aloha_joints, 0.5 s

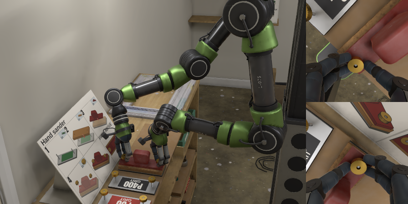R joints -31 34 45 39 -90 74, 520 130 923, 0 0 -100, 69 -73 0, 20, tips 0 -19 146, 12 19 147, -12 19 147. L joints -10 -19 112 26 -61 137, 380 125 924, 0 0 -100, 68 -73 0, 20, tips 0 19 146, 12 -18 146, -12 -18 147. Torso joints 794. Base. Camera 36 1272 1781, 27 -85 -45, -96 -29 -3
[-0.178, -0.340, 1.958, 0.453, -1.071, 2.394, 0.16, 0.000, 0.019, 0.146, 0.012, -0.018, 0.146, -0.012, -0.018, 0.147, -0.549, 0.596, 0.792, 0.683, -1.562, 1.291, 0.16, 0.000, -0.019, 0.146, 0.012, 0.019, 0.147, -0.012, 0.019, 0.147, 0.794, 0.000, 0.000, 0.000]

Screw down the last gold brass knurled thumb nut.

[-0.087, -0.217, 1.857, 0.699, -1.593, 1.641, 0.01, 0.000, 0.009, 0.141, 0.012, -0.011, 0.144, -0.012, -0.009, 0.144, -0.570, 0.395, 1.119, 0.616, -1.148, 2.031, 0.02, 0.000, -0.008, 0.142, 0.012, 0.009, 0.143, -0.012, 0.011, 0.144, 0.794, 0.000, 0.000, 0.000]
